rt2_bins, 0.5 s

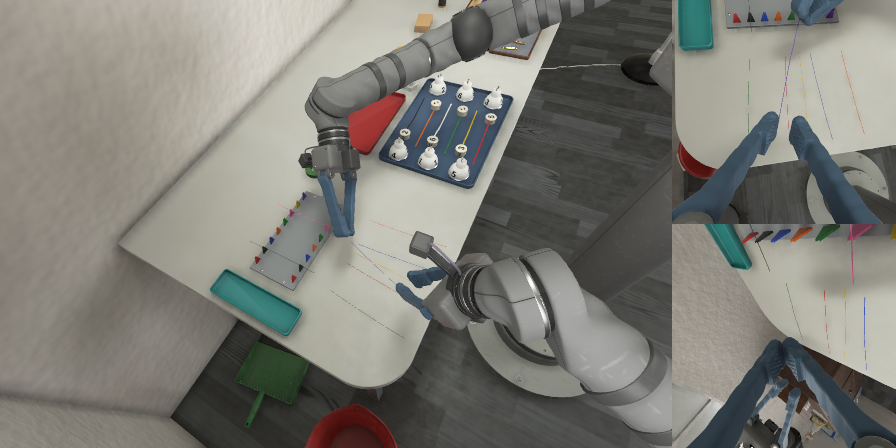R 673 -50 109, 9 82 -57, -59 -42 -69, 0. L 580 94 124, 33 -46 -83, -82 -58 0, 14. Camera 676 312 688, 1 -55 -84, -98 16 -12

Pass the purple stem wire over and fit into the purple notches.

0 127 127 128 130 127 130 255 129 126 124 128 128 128 226
